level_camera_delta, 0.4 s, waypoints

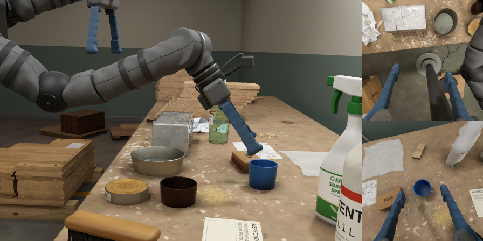R 163 201 812, 59 81 -5, -8 0 -100, 100. L -219 8 1076, 0 100 0, -32 0 -95, 124. Camera 309, 1 19 98, 100 -3 0

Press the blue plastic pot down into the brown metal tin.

R512518500500500500495
